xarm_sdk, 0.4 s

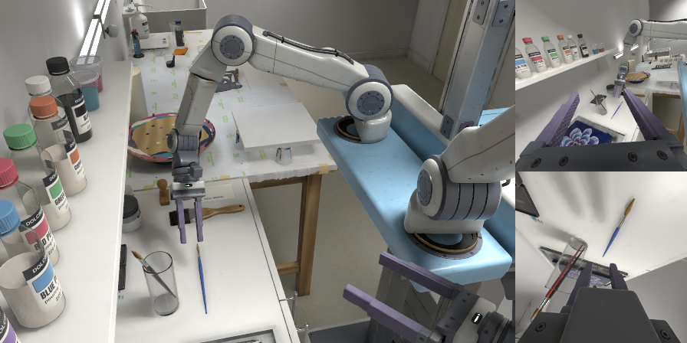R 722 -109 961, 4 70 -71, -97 -13 -18, 30. L 494 327 1263, 58 -81 -7, -81 -57 -12, 80. Camera 716 662 1703, -17 -79 -58, -98 21 0
right.set_servo_cartesian([722.0, -109.5, 960.8, -165.8, 42.8, -72.5])
right.set_gripper_position(315)
left.set_servo_cartesian([494.1, 327.4, 1263.1, -120.2, -81.9, -114.7])
left.set_gripper_position(850)

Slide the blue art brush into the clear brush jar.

right.set_servo_cartesian([708.7, -134.0, 908.4, -179.7, 44.5, -89.7])
left.set_servo_cartesian([494.0, 327.3, 1263.2, -120.1, -81.9, -114.9])
